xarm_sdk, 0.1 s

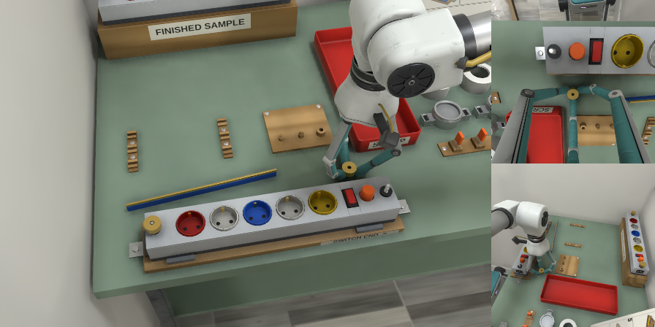R 523 -134 12, 0 0 -100, 58 81 0, 18, tips 0 -16 200, 13 8 199, -13 8 199. Camera 125 138 645, 58 -14 -80, -27 -96 -2
arm.set_servo_cartesian([522.6, -134.4, 12.3, -180.0, 0.3, 144.3])
arm.set_gripper_position(87)
arm.move_thumb(0.0, -15.6, 199.5)
arm.move_index(12.9, 8.2, 199.3)
arm.move_middle(-13.1, 7.9, 199.3)

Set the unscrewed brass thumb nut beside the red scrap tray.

arm.set_servo_cartesian([522.6, -135.1, 12.1, -180.0, 0.2, 144.2])
arm.set_gripper_position(97)
arm.move_thumb(0.0, -17.1, 199.6)
arm.move_index(13.2, 9.0, 199.2)
arm.move_middle(-14.1, 9.0, 199.3)
